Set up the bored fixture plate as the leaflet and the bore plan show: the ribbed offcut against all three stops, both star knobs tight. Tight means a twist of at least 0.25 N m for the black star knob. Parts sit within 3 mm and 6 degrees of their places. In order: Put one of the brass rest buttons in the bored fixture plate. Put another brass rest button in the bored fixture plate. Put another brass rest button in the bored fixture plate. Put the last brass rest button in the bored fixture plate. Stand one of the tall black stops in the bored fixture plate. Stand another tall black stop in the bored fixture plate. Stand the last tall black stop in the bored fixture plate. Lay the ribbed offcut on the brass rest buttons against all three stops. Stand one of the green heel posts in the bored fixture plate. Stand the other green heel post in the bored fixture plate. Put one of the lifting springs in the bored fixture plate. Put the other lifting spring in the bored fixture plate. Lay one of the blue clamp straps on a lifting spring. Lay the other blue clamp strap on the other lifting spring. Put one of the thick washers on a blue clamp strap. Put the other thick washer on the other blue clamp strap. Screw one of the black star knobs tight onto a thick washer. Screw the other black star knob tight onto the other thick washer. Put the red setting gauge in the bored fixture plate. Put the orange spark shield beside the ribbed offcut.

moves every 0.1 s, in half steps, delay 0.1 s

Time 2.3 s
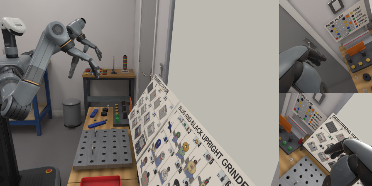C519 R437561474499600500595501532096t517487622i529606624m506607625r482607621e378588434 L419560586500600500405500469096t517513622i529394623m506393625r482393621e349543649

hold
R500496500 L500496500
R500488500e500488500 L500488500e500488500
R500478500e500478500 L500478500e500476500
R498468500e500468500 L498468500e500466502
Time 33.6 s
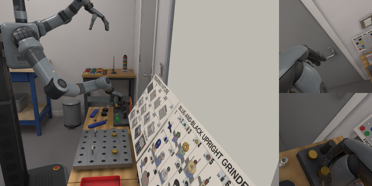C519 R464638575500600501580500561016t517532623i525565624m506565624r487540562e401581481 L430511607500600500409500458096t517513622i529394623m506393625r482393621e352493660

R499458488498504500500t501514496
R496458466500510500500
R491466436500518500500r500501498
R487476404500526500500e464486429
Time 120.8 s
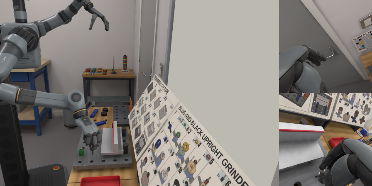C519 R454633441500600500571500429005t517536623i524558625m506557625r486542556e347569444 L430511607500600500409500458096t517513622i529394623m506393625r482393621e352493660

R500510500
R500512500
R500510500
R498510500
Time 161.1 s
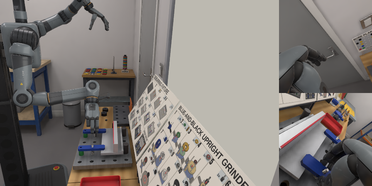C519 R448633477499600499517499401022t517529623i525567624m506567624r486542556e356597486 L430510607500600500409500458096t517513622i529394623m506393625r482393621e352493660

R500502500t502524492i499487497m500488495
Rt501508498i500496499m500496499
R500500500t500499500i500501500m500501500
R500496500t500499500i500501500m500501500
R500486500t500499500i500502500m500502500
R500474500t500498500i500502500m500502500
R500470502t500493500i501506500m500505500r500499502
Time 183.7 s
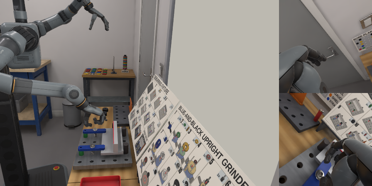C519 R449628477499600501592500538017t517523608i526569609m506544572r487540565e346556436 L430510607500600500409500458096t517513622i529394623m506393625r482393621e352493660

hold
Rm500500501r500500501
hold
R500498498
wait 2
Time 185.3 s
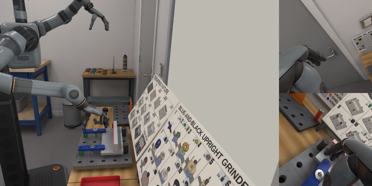C519 R449628477499600501592501538096t517489622i529603625m506602625r487540567e346556436 L430511607500600500409500458096t517513622i529394623m506393625r482393621e352493660

hold
hold
R498490519t500505502i499494501m500495500
R496484542t500510502i499489501m500489500
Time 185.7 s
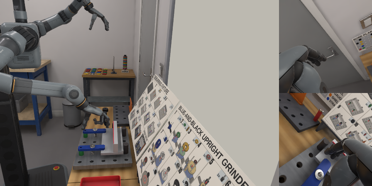C519 R449628477499600501592501538096t517487622i529605624m506607625r487540567e346556436 L430511607500600500409500458096t517513622i529394623m506393625r482393621e352493660

R495496571t500511501i499490500m500489499
R492512595t500512501i499493499m500489500
R494520611t500508500i499493499m500488500
R494520617i499489500m500488500
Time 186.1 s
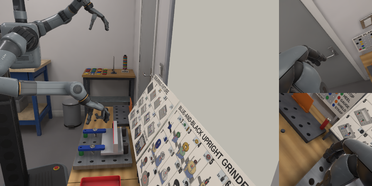C519 R448628497499600500592501538072t517503625i528591625m506591625r487540567e348567442 L430510607500600500409500458096t517513622i529394623m506393625r482393621e352493660

R492518619t500503498i499489500m500488500
R492516619t500508499i500496500m500495500
R492514619t500511500i500496500m500495500
R492514619t500503501m500498500r500500499
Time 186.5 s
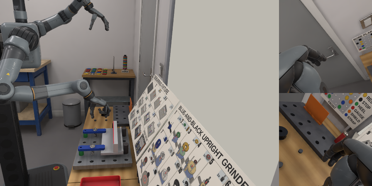C519 R447631519499600500592501538057t517508623i527582625m506581625r487540567e353578451 L430510607500600500409500458096t517513622i529394623m506393625r482393621e352493660

R492514619500500500500t500501500i500498500m500498500r500499500
R492512619
R492510611t500505500i500498500m500498500r500500499e534536570
R493510598t500501500i500499500m500499500r500501500e530526563
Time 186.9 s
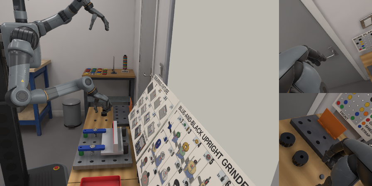C519 R445634545499600500592501538052t517511624i526579625m506579625r487540567e360590467 L430511607500600500409500458096t517513622i529394623m506393625r482393621e352493660

R494518569t500502500e518518549
R496524542t500505499i500497499m500498499r500500499e508512531
R498518519t500502500i500500499m500501500r500500501
Ri500501500
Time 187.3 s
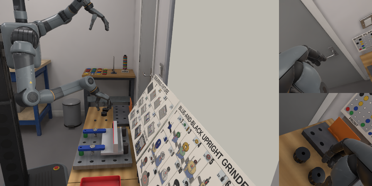C519 R444638559499600500592501538045t517515623i526577624m506577624r487540566e365594478 L430511607500600500409500458096t517513622i529394623m506393625r482393621e352493660

Rr500500501
hold
R500502498
R501516498500500498500
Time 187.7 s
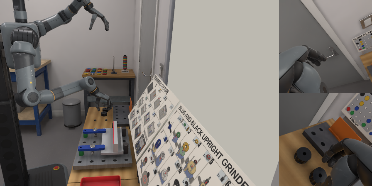C519 R445638559499600500592501538047t517515624i526579625m506579625r487540567e365594479 L430510607500600500409500458096t517513622i529394623m506393625r482393621e352493660

R503532495
R501538498
R500532498
R500518500
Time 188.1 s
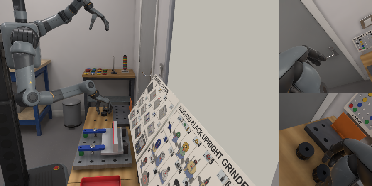C519 R445644558500600500592500538047t517515624i526579625m506579625r487540567e365594479 L430511607500600500409500458096t517513622i529394623m506393625r482393621e352493660

R500506500
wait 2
Rt500506500i499494500m500494500
Ri499490500m500490500
Ri500495500m500495500
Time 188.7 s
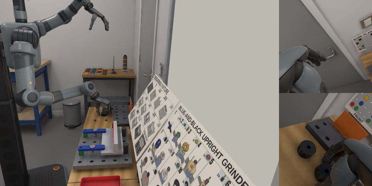C519 R445646558500600500592500538046t517516624i526578625m506578625r487540567e364595479 L430511607500600500409500458096t517513622i529394623m506393625r482393621e352493660

Rt500505500i500495500m500495500
hold
Rt500500499i500499500m500499500
Rt500505499i500498499m500498499r500500499
Rt501510498i500495499m500496498r500500497
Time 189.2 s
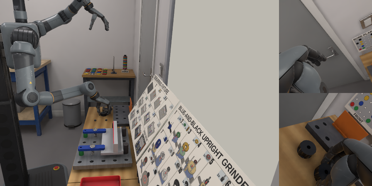C519 R445646558500600500592500538034t517520624i526570625m506570625r487540567e364594479 L430511607500600500409500458096t517513622i529394623m506393625r482393621e352493660

Rt501514498i500494499m500494498
Rr500500497
R499492496500502500500t501513497i499493498m500493498r500500497
R499476488r500500497
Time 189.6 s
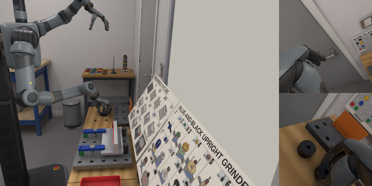C519 R445646558500600500593500538031t517523624i526570625m506570624r487540564e364594479 L430511607500600500409500458096t517513622i529394623m506393625r482393621e352493660

R502466467500502500500r500500497
R505464437500504500500r500500497
R507466410500506500500
R509468393500506500500r500501497
